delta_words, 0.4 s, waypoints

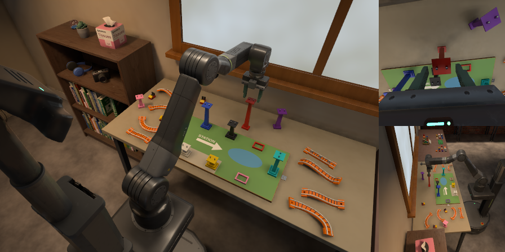R 286 695 911, 0 100 0, 84 0 -55, 60. Base. Camera 1706, -2 70 72, 100 2 0

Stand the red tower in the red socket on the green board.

R down 24 tipaway 0 close 40 B500499500
